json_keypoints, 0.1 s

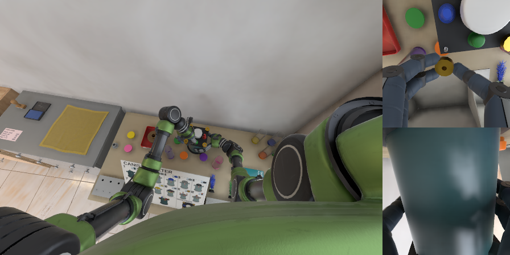R 446 -144 74, 33 93 -18, -94 34 1, 99, tips 0 -55 145, 12 61 146, -12 61 146. L 409 -69 194, 0 0 -100, -62 -78 0, 16, tips 0 16 144, 12 -17 146, -12 -16 145. Base. Head -14 63. Camera 89 -15 985, 44 -11 -89, -25 -97 0
{"right": {"points": [407.0, -255.6, 95.0, 502.6, -164.3, 73.2, 390.4, -124.3, 74.5], "thumb": [0.0, -54.9, 145.2], "index": [11.5, 61.3, 145.6], "middle": [-11.5, 61.1, 146.2]}, "left": {"points": [409.0, -69.6, 313.6, 397.9, -83.1, 193.6, 420.1, -55.4, 193.6], "thumb": [0.0, 16.1, 143.7], "index": [11.5, -17.1, 146.1], "middle": [-11.5, -16.0, 145.4]}, "base": [0.0, 0.0, 0.000], "head": [-0.250, 1.097]}

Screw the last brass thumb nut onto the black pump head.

{"right": {"points": [406.6, -256.2, 86.6, 495.3, -162.8, 63.7, 397.2, -127.6, 64.7], "thumb": [0.0, -14.3, 140.7], "index": [11.5, 22.3, 144.6], "middle": [-11.5, 21.2, 144.9]}, "left": {"points": [410.7, -70.3, 308.7, 404.1, -78.2, 188.7, 417.0, -62.1, 188.7], "thumb": [0.0, -1.5, 136.0], "index": [11.5, -0.4, 139.3], "middle": [-11.5, -3.3, 140.4]}, "base": [0.0, -0.1, 0.000], "head": [-0.249, 1.097]}
